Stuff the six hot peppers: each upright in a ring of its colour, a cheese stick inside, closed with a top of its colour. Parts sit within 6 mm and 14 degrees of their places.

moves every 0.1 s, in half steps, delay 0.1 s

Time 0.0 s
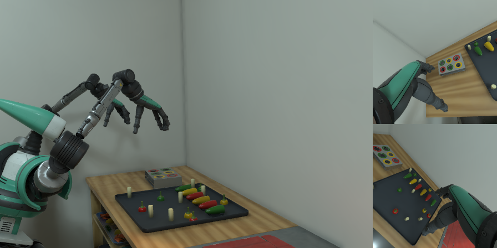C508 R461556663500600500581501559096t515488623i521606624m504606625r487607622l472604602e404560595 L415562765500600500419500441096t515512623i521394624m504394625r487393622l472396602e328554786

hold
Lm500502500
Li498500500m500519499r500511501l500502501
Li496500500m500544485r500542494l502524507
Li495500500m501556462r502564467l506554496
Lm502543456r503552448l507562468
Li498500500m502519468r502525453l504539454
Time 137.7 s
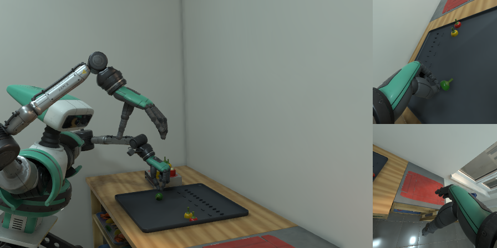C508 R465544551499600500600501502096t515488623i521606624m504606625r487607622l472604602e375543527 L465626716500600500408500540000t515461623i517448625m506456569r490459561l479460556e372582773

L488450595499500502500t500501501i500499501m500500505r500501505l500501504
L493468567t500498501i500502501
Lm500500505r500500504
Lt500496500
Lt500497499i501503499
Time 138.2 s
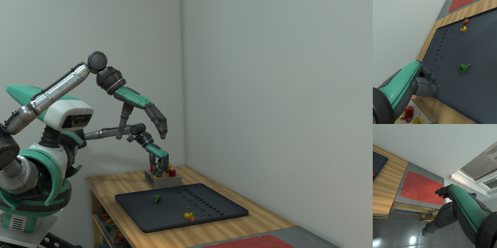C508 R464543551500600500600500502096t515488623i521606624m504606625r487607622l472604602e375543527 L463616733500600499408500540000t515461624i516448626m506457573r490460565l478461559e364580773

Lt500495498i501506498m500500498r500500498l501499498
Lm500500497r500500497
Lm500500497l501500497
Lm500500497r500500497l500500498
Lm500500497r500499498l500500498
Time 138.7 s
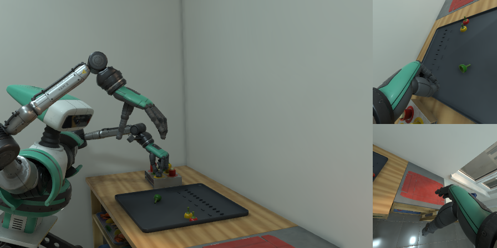C508 R465543551500600500600500502096t515488623i521606624m504606625r487607622l472604602e375543527 L464616733500600500408500540000t515460624i517449625m506456571r490460563l479461557e364580773

hold
Li501504499r500499499
hold
L499496494503500500500t500500499i500500499
L499492484507498498500t500511501i499487502m500500503r499500502l500500502
L496494468515498493500t500520501i498477501m500500505r500502503l500500503
L496502455521498491500t500520500i498475500m500500505r500502504
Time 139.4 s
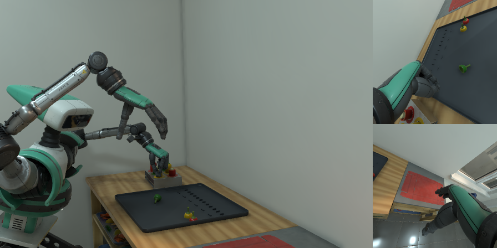C508 R465543551499600500600501502096t515488623i521606624m504606625r487607622l472604602e375543527 L463616731500600502408500539000t515463624i517449625m506457569r490459561l479460556e364580773

L493510445525498489500i499483498r500501503
L495514442528496488500l500500501
L494518441531496488500t500502500i500498500r500499501l500500501
L494520441531496488500
L494522444528496488500
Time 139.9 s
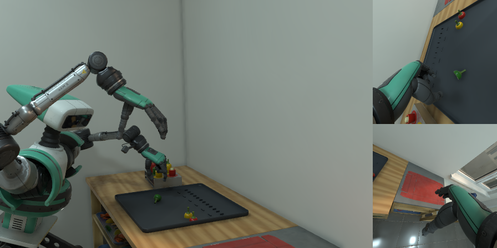C508 R465543551500600500600500502096t515488623i521606624m504606625r487607622l472604602e375543527 L463618719509597524407499537027t515483624i515424626m506457574r490460566l478460559e373581773

L495520449525496489500
L497516460519498491500
L498512472512498494500
L501506486507498498500
hold
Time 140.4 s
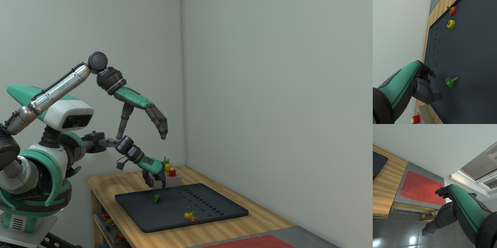C508 R465544551499600500600501502096t515488623i521606624m504606625r487607622l472604602e375543527 L462622708516589543406500534027t515483625i515424626m506457574r490460566l478460559e389585770

L500500500
hold
hold
L500516500
L500532500
L500546500
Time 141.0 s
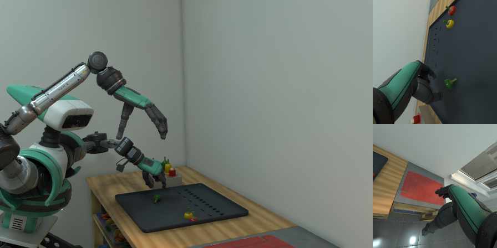C508 R465543551500600500600500502096t515488623i521606624m504606625r487607622l472604602e375543527 L462624708516589544406500534027t515483625i515424626m506457574r490460566l478460559e390586770

L499550502500498500500t500496500i500505500
L497542500t500490500i500507500
L497530500t500489500i500507500
Lt500495500i500507500
Li500506500
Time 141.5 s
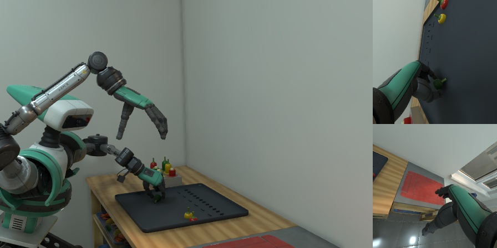C508 R465544551499600500600501502096t515488623i521606624m504606625r487607622l472604602e375543527 L462634708515589544405500533017t515475625i515430626m506457574r490460566l478460559e390589770

L500500500t501497499i501507498m500500499r500500499
Lt501495498i500505498m500500497r500500497l501500498
Lt501491498i500506498
Lt501492499m500500497r500500497l500500497
L500496500m500500497
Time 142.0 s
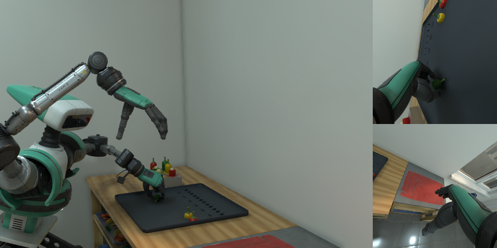C508 R465544551499600500600501502096t515488623i521606624m504606625r487607622l472604602e375543527 L462635708515589544405500533015t515475624i515433625m506456572r490460564l479460558e390589770

L500484500t500494499r500499498l500500498
L502472501
L500470503492500504500
L499476504482502507500
L501486506472502512500
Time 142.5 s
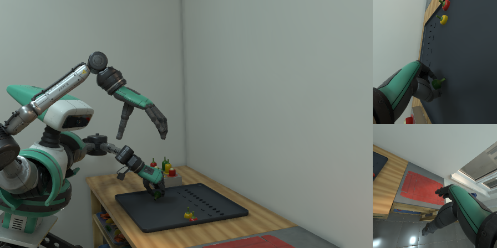C508 R465544551499600500600501502096t515488623i521606624m504606625r487607622l472604602e375543527 L462631708514589542406500533015t515474624i515433625m507456569r490459561l479460555e389588770

L501494508466502512500
L503496510465502514500
L503498510465502514500
L506498509462502514500
L503498510462502514500
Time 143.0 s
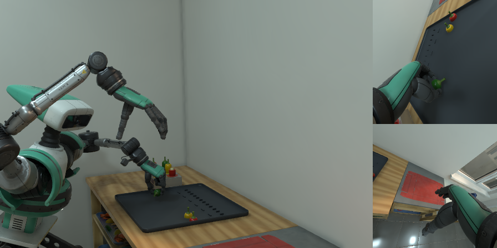C508 R465543551499600500600501502096t515488623i521606624m504606625r487607622l472604602e375543527 L462629709504599516406499535015t515474624i515433625m507456569r490459561l479460555e379584772

L503498510465502514500
L503500510465502514500
L504500508465500514500
L503502510465500514500
L503502510465502514500
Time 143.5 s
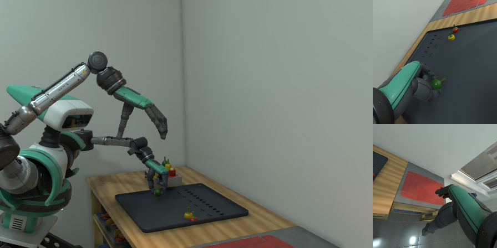C508 R465544551500600500600500502096t515488623i521606624m504606625r487607622l472604602e375543527 L463629710492598484407499537015t515474624i515433625m507456569r490459561l479460555e373582773

L503502510462502514500
L504502508462502514500
L504502508465502514500
L502502507465502514500
L502502507465502514500
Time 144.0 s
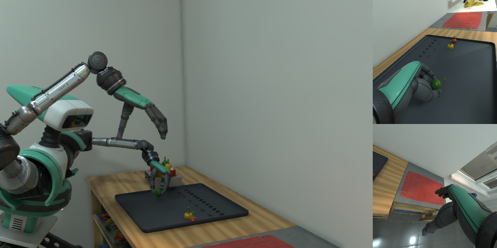C508 R465543551500600500600500502096t515488623i521606624m504606625r487607622l472604602e375543527 L463629711481587455408499538015t515474624i515433625m507456569r490459561l479460555e372583773

L502504507468502514500
L502504507473500510500
L502502504480500507500
L500502503486500505500
L500512500t499494499i501507499
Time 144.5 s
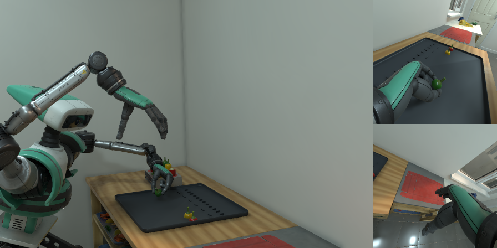C508 R465544551500600500600500502096t515488623i521606624m504606625r487607622l472604602e375543527 L464630712472571435408500539015t515474624i515433625m507456569r490459561l479460555e374584773

L498522499499500502500
L498524499
L500520500
L500512500
L500508500t501495499i501505499
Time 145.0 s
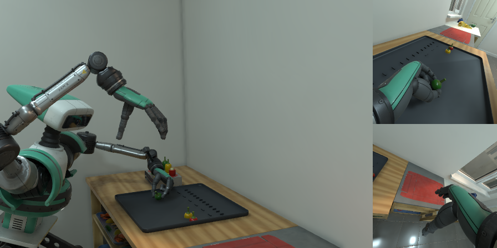C508 R465544551499600500600501502096t515488623i521606624m504606625r487607622l472604602e375543527 L464634712471568433408500539015t513475625i515433626m507457569r490459561l479460555e375585773

Lt500498500i500502500
Lt500501500i500499500
Lt500502500i500499500
Lt500502500i500498500
Lt500502500i500498500
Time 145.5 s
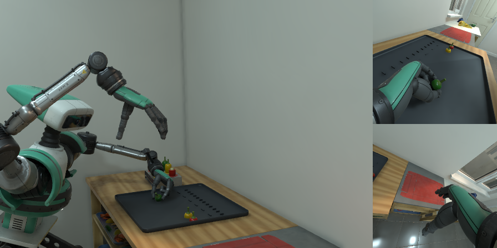C508 R465544551499600500600501502096t515488623i521606624m504606625r487607622l472604602e375543527 L464635712471568433408500539017t513476625i515431626m507456569r490459561l479460555e376586773

Lt500505500i500494500m500500501r500500501l500500501
Lt501506500i500493500m500500502r500500502l500500502
Lm500501503
Lm500500504r500500502l500500502
Lt501500500i500500499r500500502l500500502
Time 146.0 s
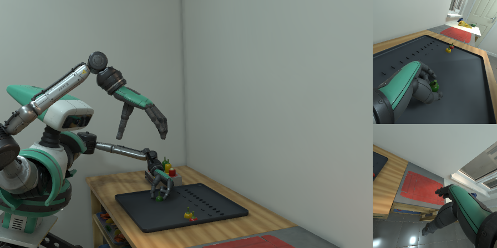C508 R465544551499600500600501502096t515488623i521606624m504606625r487607622l472604602e375543527 L464635712471568433408500539026t514482625i515424626m507457570r491459563l479460557e376586773

Lm500499502
Lm500500501r499500502
Ll500500501
Lr500501501
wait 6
L500492503
L502482507
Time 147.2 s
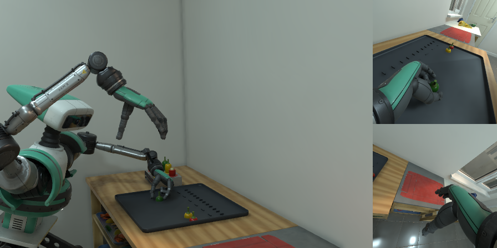C508 R465544551499600500600501502096t515488623i521606624m504606625r487607622l472604602e375543527 L464635712471568433408500539026t515482625i515424625m507457574r490460566l478460559e376586773

L505466514
L507454518
L509448519
L509452519
L505470514
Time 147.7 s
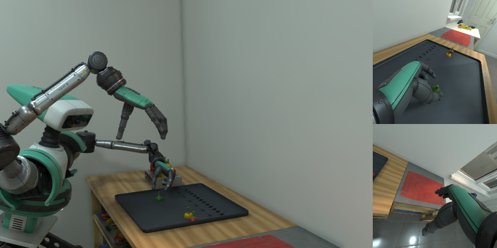C508 R465543551500600500600500502096t515488623i521606624m504606625r487607622l472604602e375543527 L465625716471568433408500539026t515482625i515424625m507457574r490460566l478460559e375584773

hold
hold
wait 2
L500498497502502497500t500494500i500505500
L498496496509504494500t500488500i500511500
L498494493517506490500i500511500
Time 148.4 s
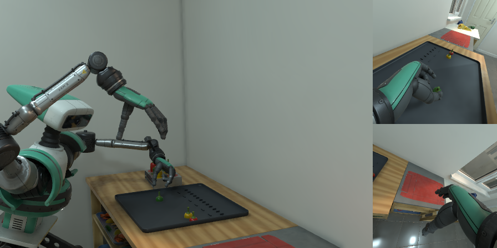C508 R465544551499600500600501502096t515488623i521606624m504606625r487607622l472604602e375543527 L466623717472570434408501540023t515479625i515427625m507457574r490460566l478460559e375584773

L498494493522508487500t500497499i500502500
L496494492527510483500t501495499i501504499m500500498r500499498l501500498
L495496489530512480500t500501500i500501500m500500501r499500500l501501500
L495496489533512479500t500496499i500505499m500500499r500500499l501500499
L495496489533512479500m500500498r500500498l500500499
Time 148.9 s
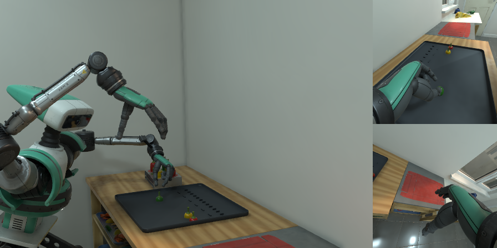C508 R465543551499600500600501502096t515488623i521606624m504606625r487607622l472604602e375543527 L465622715478586454412503548009t515471624i516435625m507457573r490460565l479461559e374583773

L495496489531510481500t500499500i500500501m500500501r500500501l500500501
L494496488531510481500i500499500m500500501r500500501l500500501
L494498488531512481500t500499500i500501500m499500500r500500499l500500499
L494500488531512481500t500501500i500501500m499499501r500500501l500500501
L495500489529510481500t500497500i500504500m500500499r500500499l500500499
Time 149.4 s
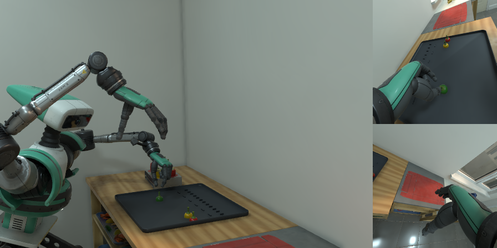C508 R465543551499600500600501502096t515488623i521606624m504606625r487607622l472604602e375543527 L464622714490598482418502557007t515469624i516437625m506457573r490460564l479461558e374582773

L494500491525508483500t500501501i500500501m500500501r500500502l500500501
L495500494518506489500t500497500i500502500r500499500
L498500496512504494500t500502500i500498500r500500501
hold
hold
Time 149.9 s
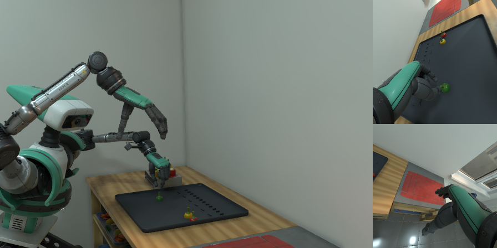C508 R465543551500600500600500502096t515488623i521606624m504606625r487607622l472604602e375543527 L464622712500600499422501562006t515468624i516438625m506457574r490460566l478461559e374582773

hold
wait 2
L500512500
L499526502
L499534502
L500534500t500498500i499502500
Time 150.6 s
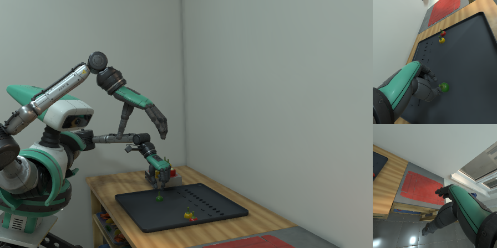C508 R465544551499600500600501502096t515488623i521606624m504606625r487607622l472604602e375543527 L464626713500600499422501562008t515470624i516437625m506457574r490460566l478461559e374582773

L500528500501502498500t500496500i500504500
L500520500t500496500
Lt500496500i500504500
Lt500496500i500504500
hold
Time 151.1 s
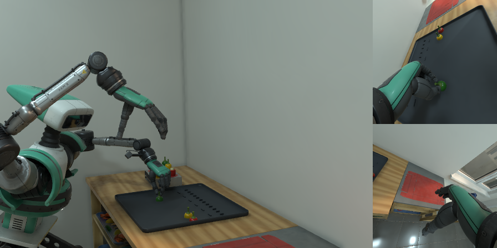C508 R465544551500600500600500502096t515488623i521606624m504606625r487607622l472604602e375543527 L464631713500600500422501563001t515466624i516441625m506457574r490460566l478461559e374583773

Lt500497499i500503499r500500499
L500500500t501497499i501504499m500500497r500500498l501500498
Lr500500497
L500498500t500497499m500500497r500500497l501500497
L499484502m500500497
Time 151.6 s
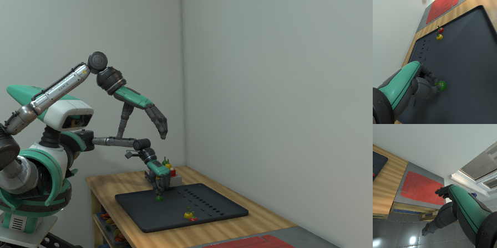C508 R465544551499600500600501502096t515488623i521606624m504606625r487607622l472604602e375543527 L464631713500600500422501563000t515463624i516444625m506457571r490460564l479461557e374583773

L500468507r500499498l500499498
L496454532500502500500
L494446560502506501500
L492446586500508500500
L492446599500510500500
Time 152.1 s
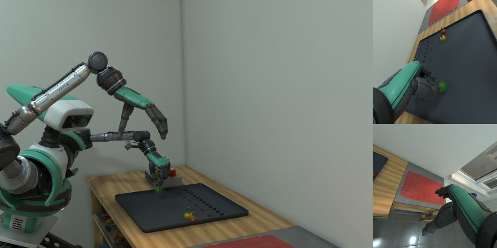C508 R465544551499600500600501502096t515488623i521606624m504606625r487607622l472604602e375543527 L463621721500600500424500565000t515463624i517444625m506457569r490459561l479460555e371581773

L491452607499510502500
L491456607500512503500
L490460609502512501500
L490460609500512500500
L489466611500510500500
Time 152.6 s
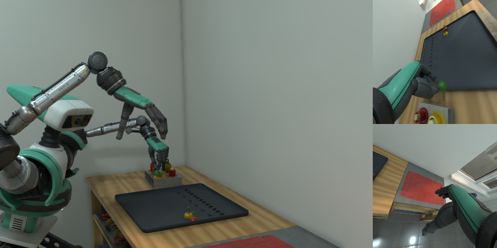C508 R465544551499600500600501502096t515488623i521606624m504606625r487607622l472604602e375543527 L461610748500600500430500572000t515463624i517444625m506457569r490459561l479460555e364578773

L489470613502510501500
L489476613502510501500
L490482612502510501500
L491496600502510501500
L492510586502508501500
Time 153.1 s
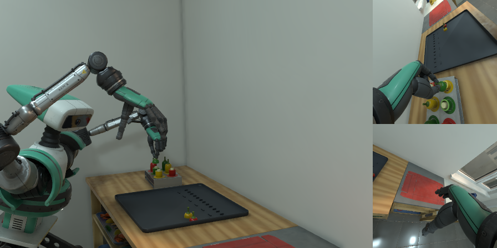C508 R465544551500600500600500502096t515488623i521606624m504606625r487607622l472604602e375543527 L458603777500600499437501578000t515463624i517444625m506457569r490459561l479460555e369579773

L495520558
L498522530502502501500
L499514512t501497500m500500499r500499499
hold
hold
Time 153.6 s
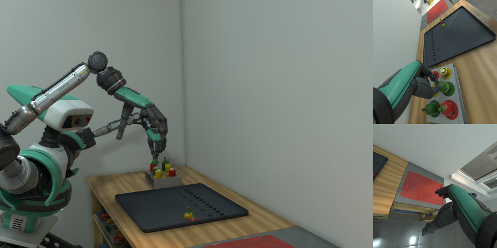C508 R465543551500600500600500502096t515488623i521606624m504606625r487607622l472604602e375543527 L456607787500600500439500580000t515463624i517444625m506456568r490459561l479460555e374581773

L501500498
hold
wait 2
L500510500500502497500
L502520501499502494500
L502524501
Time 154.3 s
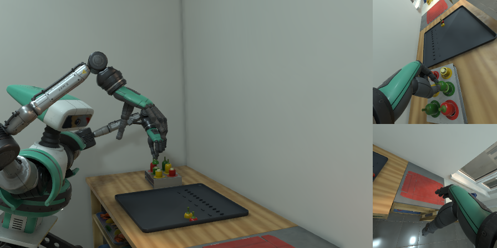C508 R465544551499600500600501502096t515488623i521606624m504606625r487607622l472604602e375543527 L457608787500600500440500580000t515463624i517444625m506456568r490458561l479460555e373581773

L500520500i500503499
L500514500t500499500i500501500
Lt500501500i500499500
L500502500t500501500i500499500
Lt500502500i500498500
